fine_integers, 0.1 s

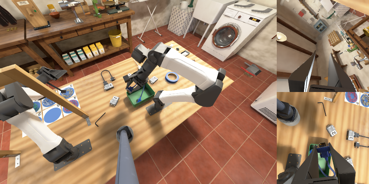R 165 -126 205, 11 51 -85, 90 32 31, 33. L 571 191 141, 41 -91 12, 77 27 -57, 38. Camera -100 -34 630, 46 -26 -85, -49 -87 0
16456,-12610,20490,-15590,-23915,-7469,3302,57117,19123,14073,4281,15636,-14129,3761

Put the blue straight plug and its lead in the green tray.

17470,-13231,17209,-16126,-23387,-6276,2804,57114,19101,14052,4281,15636,-14131,3760
